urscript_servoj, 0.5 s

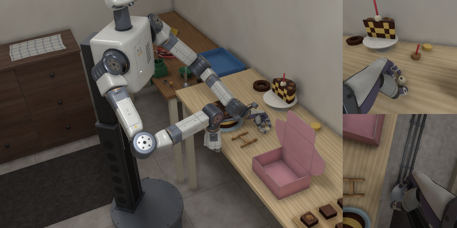R joints 42 32 -59 97 59 -90 123, 481 -81 102, -23 68 -69, 22 -66 -72, 27, tips 15 17 125, 15 76 126, 6 44 74, -10 40 66, -22 39 59. L joints 39 19 -64 66 -8 -72 144, 669 188 16, 57 -15 -81, -28 -96 -2, 27, tips 16 -18 125, 15 -76 126, 6 -43 74, -10 -40 66, -21 -39 59. Torso joints 847. Base. Camera 873 -1400 1271, -34 74 -59, 93 36 -9
servoj([0.7402, 0.5607, -1.0232, 1.6935, 1.0307, -1.5750, 2.1550]) # right
rq_move(182) # right
set_thumb([0.015, 0.017, 0.125]) # right
set_index([0.015, 0.076, 0.126]) # right
set_middle([0.006, 0.044, 0.074]) # right
set_ring([-0.010, 0.040, 0.066]) # right
set_little([-0.022, 0.039, 0.059]) # right
servoj([0.6792, 0.3262, -1.1216, 1.1583, -0.1454, -1.2600, 2.5110]) # left
rq_move(183) # left
set_thumb([0.016, -0.018, 0.125]) # left
set_index([0.015, -0.076, 0.126]) # left
set_middle([0.006, -0.043, 0.074]) # left
set_ring([-0.010, -0.040, 0.066]) # left
set_little([-0.021, -0.039, 0.059]) # left
set_torso([0.847])
set_base([0.000, 0.000, 0.0000])

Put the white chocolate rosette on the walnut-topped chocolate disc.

rq_move(181) # right
set_middle([0.006, 0.044, 0.073]) # right
set_ring([-0.010, 0.040, 0.067]) # right
set_little([-0.021, 0.039, 0.060]) # right
rq_move(220) # left
set_thumb([0.016, -0.027, 0.125]) # left
set_index([0.015, -0.066, 0.126]) # left
